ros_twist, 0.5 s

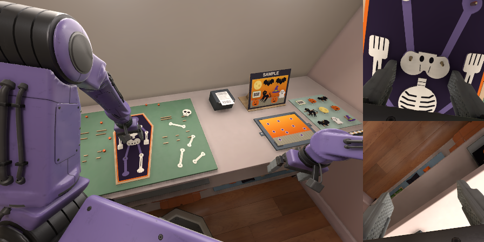R 399 -304 898, 0 0 -100, 0 100 0, 94. L 406 361 829, 0 0 -100, -47 88 0, 77. Base. Head 16 50. Camera 124 22 1409, 61 18 -77, 28 -96 0

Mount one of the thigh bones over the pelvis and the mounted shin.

right_twist: {linear: {x: 0.000, y: 0.000, z: 0.000}, angular: {x: 0.00, y: 0.00, z: 0.00}}
right_gripper: {position: 0.094}
left_twist: {linear: {x: 0.000, y: -0.013, z: 0.056}, angular: {x: 0.00, y: 0.00, z: -0.21}}
left_gripper: {position: 0.077}
cmd_vel: {linear: {x: 0.000, y: 0.000}, angular: {z: 0.000}}
head: {pan: 0.00, tilt: 0.00}
